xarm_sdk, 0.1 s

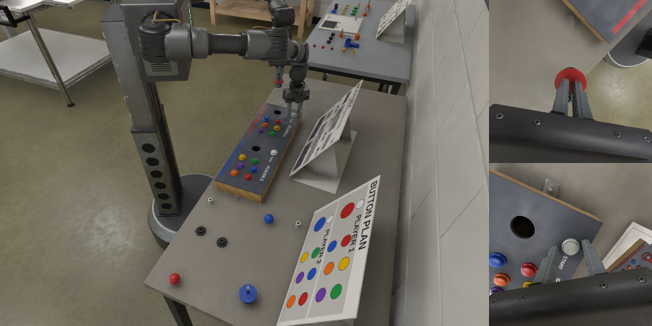R 575 -25 76, 0 0 -100, 98 19 0, 38. L 520 163 151, 0 0 -100, -100 -3 0, 8. Base. Camera 317 -1189 907, 1 71 -70, 100 -3 -1
right.set_servo_cartesian([575.2, -25.4, 76.3, 180.0, 0.3, 101.2])
right.set_gripper_position(292)
left.set_servo_cartesian([520.4, 162.7, 151.1, 179.9, 0.2, -88.0])
left.set_gripper_position(62)
base.move(0.0, 0.0, 0.0)

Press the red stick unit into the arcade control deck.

right.set_servo_cartesian([564.2, -44.1, 94.2, 179.9, 0.2, 101.2])
right.set_gripper_position(311)
left.set_servo_cartesian([515.1, 110.0, 149.3, 179.9, 0.2, -88.0])
left.set_gripper_position(0)
base.move(0.1, 0.0, 0.0)
